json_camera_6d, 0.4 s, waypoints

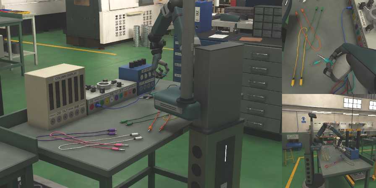R 145 -103 2518, 69 72 5, -71 69 -16, 0, tips 18 40 104, 18 60 107, 7 45 62. Base. Camera 767, 0 -96 -28
{"arm": {"position": [0.145, -0.103, 2.518], "rotation": [0.147, -0.073, -0.986, -0.706, 0.691, -0.156], "gripper": 0.000, "thumb": [0.018, 0.040, 0.104], "index": [0.018, 0.060, 0.107], "middle": [0.007, 0.045, 0.062]}, "base": [0.000, 0.000, 0.000]}

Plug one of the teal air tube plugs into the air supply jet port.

{"arm": {"position": [0.141, -0.106, 2.531], "rotation": [-0.356, 0.114, -0.927, -0.705, 0.619, 0.347], "gripper": 0.000, "thumb": [0.021, 0.059, 0.091], "index": [0.023, 0.040, 0.094], "middle": [0.007, 0.045, 0.062]}, "base": [0.000, 0.000, 0.000]}
